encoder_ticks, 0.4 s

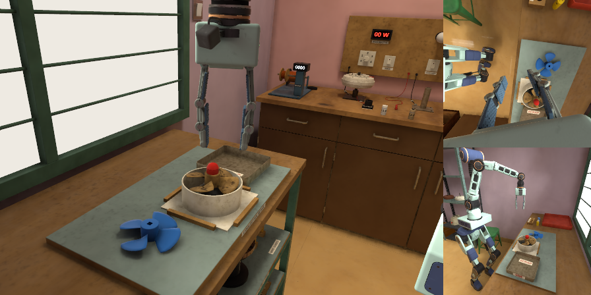R joints -6 18 33 95 -10 71 96, 424 251 313, -1 0 -100, 82 57 0, 56. Torso joints 348. Base. Camera 92 664 510, 58 -71 -39, -76 -64 4
1979,2248,2419,3125,1939,2855,3142,56,348,0,0,2048

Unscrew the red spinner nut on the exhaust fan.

2002,2315,2296,3077,1943,2817,3543,56,347,0,0,2048
